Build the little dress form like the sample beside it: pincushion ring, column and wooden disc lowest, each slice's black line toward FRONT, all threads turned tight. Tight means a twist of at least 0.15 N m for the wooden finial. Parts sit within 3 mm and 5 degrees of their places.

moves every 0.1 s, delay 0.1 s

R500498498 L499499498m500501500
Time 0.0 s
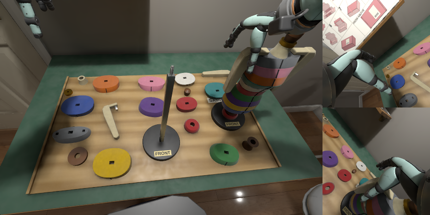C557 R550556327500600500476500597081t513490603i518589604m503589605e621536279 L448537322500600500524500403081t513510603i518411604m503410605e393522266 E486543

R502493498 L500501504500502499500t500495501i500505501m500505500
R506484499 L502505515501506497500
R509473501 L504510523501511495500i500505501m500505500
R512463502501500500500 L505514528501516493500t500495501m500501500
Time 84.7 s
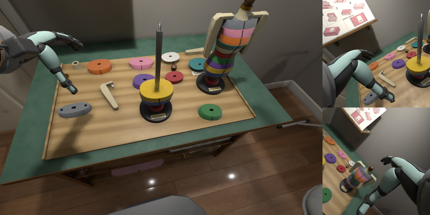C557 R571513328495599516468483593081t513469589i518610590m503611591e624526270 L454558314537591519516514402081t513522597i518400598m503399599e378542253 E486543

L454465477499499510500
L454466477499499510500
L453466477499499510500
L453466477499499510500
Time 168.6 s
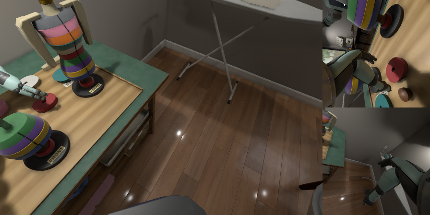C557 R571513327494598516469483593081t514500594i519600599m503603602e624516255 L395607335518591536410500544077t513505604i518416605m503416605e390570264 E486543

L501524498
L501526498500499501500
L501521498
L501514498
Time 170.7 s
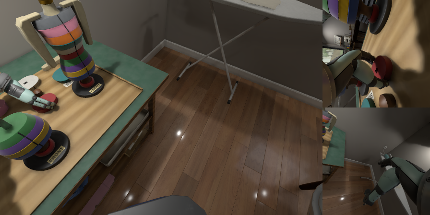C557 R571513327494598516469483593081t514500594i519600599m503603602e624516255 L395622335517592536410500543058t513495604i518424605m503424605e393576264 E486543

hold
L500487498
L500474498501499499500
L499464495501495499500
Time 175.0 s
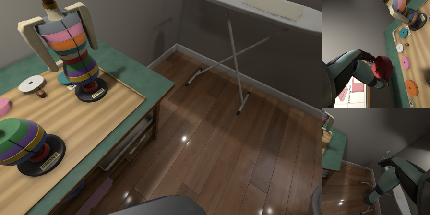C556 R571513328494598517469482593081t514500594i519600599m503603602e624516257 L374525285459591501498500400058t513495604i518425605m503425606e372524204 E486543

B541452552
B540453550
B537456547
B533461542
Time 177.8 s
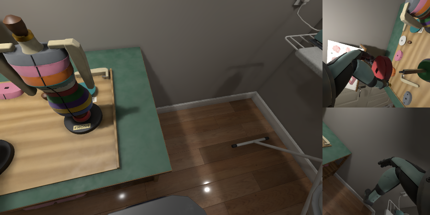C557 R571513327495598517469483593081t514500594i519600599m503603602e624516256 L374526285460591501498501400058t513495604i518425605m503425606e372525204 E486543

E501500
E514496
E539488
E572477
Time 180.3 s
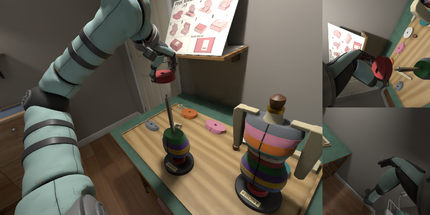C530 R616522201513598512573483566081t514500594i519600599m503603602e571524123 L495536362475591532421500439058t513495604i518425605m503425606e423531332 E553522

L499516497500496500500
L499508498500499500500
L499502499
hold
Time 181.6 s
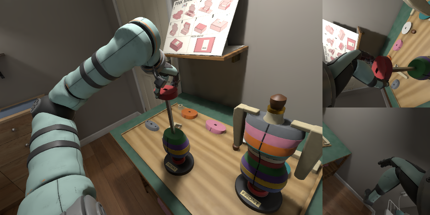C530 R616522201513598512573483566081t514500594i519600599m503603602e571524123 L495549361472590533425501434058t513495604i518425605m503425606e421538334 E553522

L499499499
L499503500
L499507500
L499509499
L499510499
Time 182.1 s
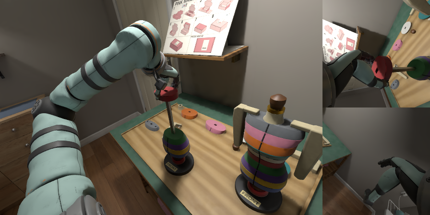C530 R616522201513598512573483566081t514500594i519600599m503603602e571524123 L495551361472590533425501434058t513495604i518425605m503425606e421539335 E553522

L499513499500500501500
L499515499502499502500
L499517498505500504500
L500520498507500506500
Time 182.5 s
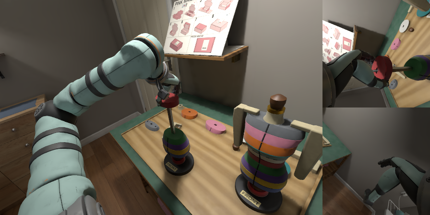C530 R616522201513598512573483566081t514500594i519600599m503603602e571524123 L495557361471589534425501434058t513495604i518425605m503425606e420542335 E553522

L500529499505500505500
L499537499
L499541499
L499541500
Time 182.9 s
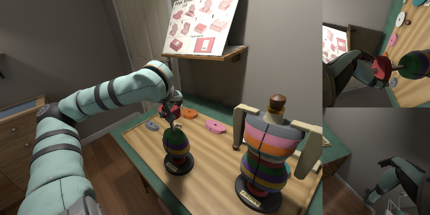C530 R616522201513598512573483566081t514500594i519600599m503603602e571524123 L495570361465585540425500434058t513495604i518425605m503425606e419545336 E553522

L499535499
L499526499t499481499m501507499
L499519499
L499512499
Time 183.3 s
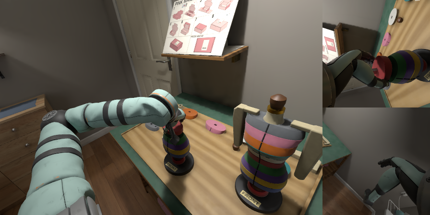C530 R616522201513598512573483566081t514500594i519600599m503603602e571524123 L495586361465585540425500434058t513495605i518425605m503425606e418551336 E553522

L499505499
hold
L498499499
Lt502482499
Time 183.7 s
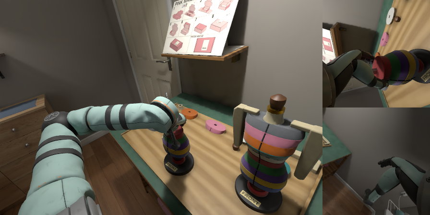C530 R616522201513598512573483566081t514500594i519600599m503603602e571524123 L495590361465585540425500434058t512495605i518425605m504425606e418552336 E553522

hold
Lt501486499i499509500m500505499
Lt500495500i500503500m500502500
L500498499t499500500i500499500m500499500
Lt500501500i500499500m500499500
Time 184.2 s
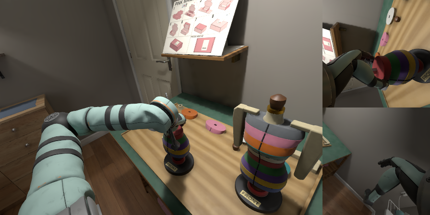C530 R616522201513598512573483566081t514500594i519600599m503603602e571524123 L495590361465585540425500434059t512496604i518425605m504424606e418552336 E553522

Lt500502500i500498500m500498500
Lt500502500i500498500m500498500
L499496499t500506500i500495500m500495500
L502490495t500506500i500495500m500495500
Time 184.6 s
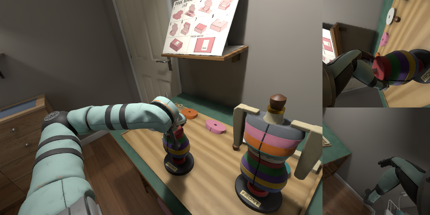C530 R616522201513598512573483566081t514500594i519600599m503603602e571524123 L495589361465585540425500434063t512498604i518422605m504422606e418551336 E553522

L505483492
L508477489
L509475488t501500500
L507479490
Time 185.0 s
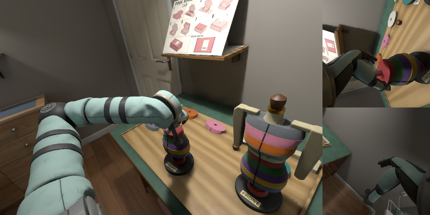C530 R616522201513598512573483566081t514500594i519600599m503603602e571524123 L497583358465585540425500434074t512504604i518417605m504418606e421542335 E553522

L504485493
L501491497
hold
L498499500
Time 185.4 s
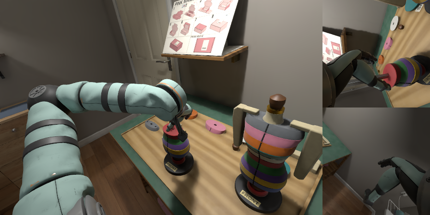C530 R616522201513598512573483566081t514500594i519600599m503603602e571524124 L500577356465585540425500434074t513504604i518417605m504418606e424531333 E553522

hold
hold
hold
hold
L498498500
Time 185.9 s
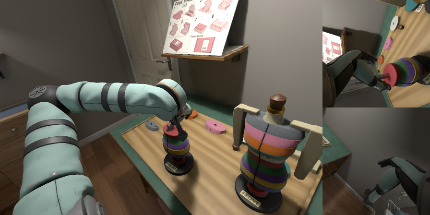C530 R616522201513598512573483566081t514500594i519600599m503603602e571524123 L500577355465585540425500434074t513504604i518417605m504418606e424532333 E553522

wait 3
Rt500499501i500502499m500501500
Rt500493504i500504497m500502498
Rt500483505i499508494m500504495
Rt499476499i499509492m500505492
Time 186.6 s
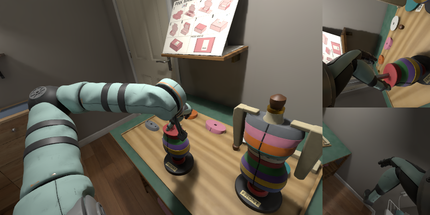C530 R616522201513598512573483566081t514498596i519601599m503604602e571524123 L500577356465585540425500434074t513504604i518417605m504418606e424532333 E553522

Rt498477491i499509491m500505491
Ri500508492m500504493
hold
Rt501498496i500500498
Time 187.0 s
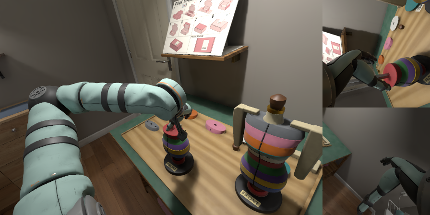C530 R616522201513598512573483566081t512471592i518610591m503609592e571524123 L500577356465585540425500434074t513504604i518417605m504418606e424532333 E553522

Rt501499498
L502495497
L508488493
L516477489499500498500
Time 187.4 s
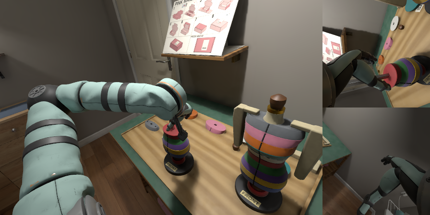C530 R616522201513598512573483566081t513469589i518610589m503611591e571524123 L501576355465585540425500434074t513504604i518417605m504418606e424529332 E553522

L522466488497501496500
L523457489496502493500
L521449493495503491500
L514443497493504489500
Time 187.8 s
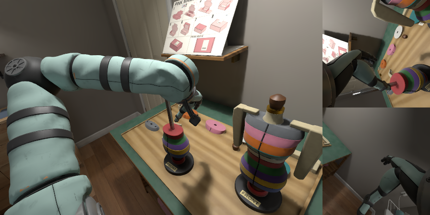C530 R616522201513598512573483566081t513469589i518610589m503611591e571524124 L509563351470588537424502435074t513504604i518417605m504418606e430513325 E553522

L506441500491505487500
L495444503490507484500
L481451505489508483500
L474461503488507484500
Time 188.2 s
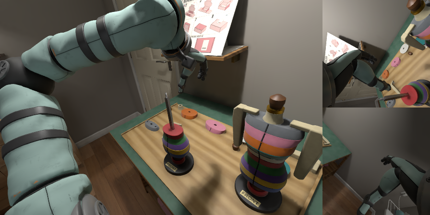C530 R616522201513598512573483566081t513469589i518610589m503611591e571524124 L514538350491596527420509441074t513504604i518417605m504417606e426515325 E553522

L474471500489506487500
L480478496493505491500
L490483493497503496500
L497488493498501499500
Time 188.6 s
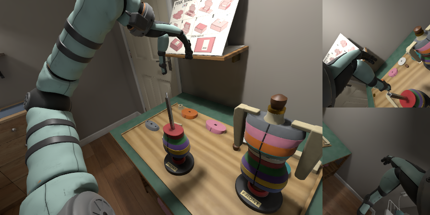C530 R616521201513598512573483566081t513469589i518610589m503611591e571524123 L505525349513598511417517447074t513504604i518417605m504417606e423532333 E553522

L499494495
hold
hold
hold
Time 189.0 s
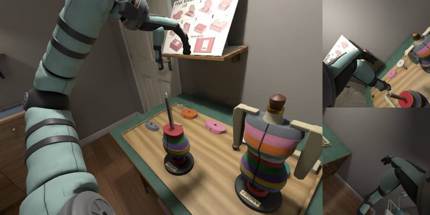C530 R616522201513598512573483566081t513469589i518610589m503611591e571524124 L504522348515599509417517448074t513504604i518417605m504417606e422531333 E553522

hold
hold
B500505502
B500515504
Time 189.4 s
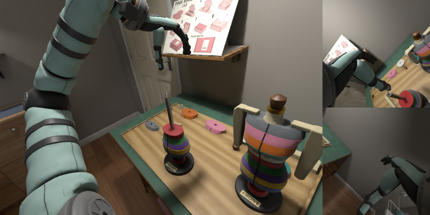C530 R616522201513598512573483566081t513469589i518610589m503611591e571524123 L504522348514599509417517447074t513504604i518417605m504417606e423531332 E553522

B501525507
B501534510
B501543513
R497497502 B500551515
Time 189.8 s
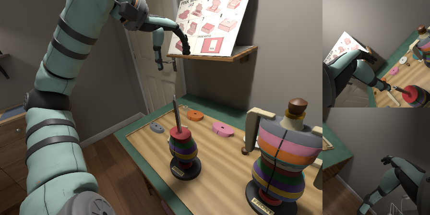C530 R615522201513598512573482566081t513469589i518610589m503611591e569525127 L504522349514599510417517447074t513504604i518417605m504417606e420531336 E553522

B500557516
B501561518
B501565519
B500566519
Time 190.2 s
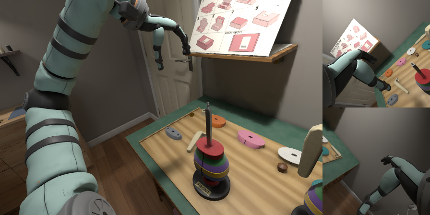C530 R616522201513598512573483566081t513469589i518610589m503611591e571524124 L504522348514599509417517447074t513504604i518417605m504417606e422531333 E553522

B500566519
L498498499 B501565519
B501563519
B501558517
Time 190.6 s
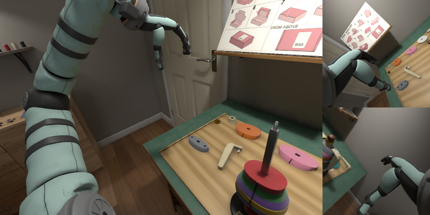C530 R616521200513598512573483566081t513469589i518610589m503611591e571524123 L504522348514599509417517447074t513504604i518417605m504417606e423531332 E553522

B500551515
B500544513
B501536511
B501526508
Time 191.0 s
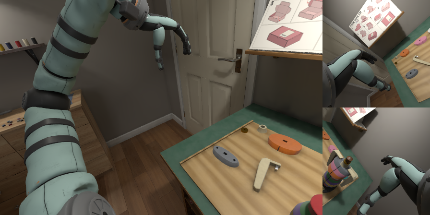C530 R616521200513598511573483566081t513469589i518610589m503611591e571524122 L504522348515599509417517447074t513504604i518417605m504417606e423530331 E553522

B500516505
B500507502
B501506501
B503513503
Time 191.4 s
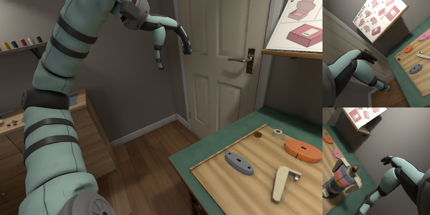C530 R616521200513598512573483566081t513469589i518610589m503611591e571524122 L505522348514599509417517447074t513504604i518417605m504417606e423530331 E553522

B505524507
B507534510
B509543512
B511550514
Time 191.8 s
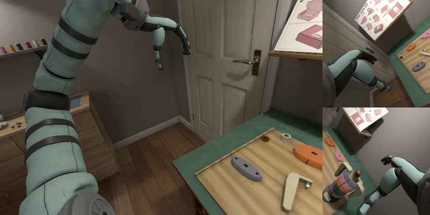C530 R615522201512598512573482566081t513469589i518610589m503611591e570525126 L504522349514599510417517447074t513504604i518417605m504417606e422531335 E553522

B512556515
B512560517
B513563518
B513565519
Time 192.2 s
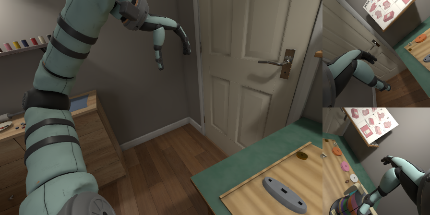C530 R616522201513598512573483566081t513469589i518610589m503611591e570524124 L504522348514599509417517447074t513504604i518417605m504417606e422531332 E553522

B513566518
B513564518
B513561517
B511556516
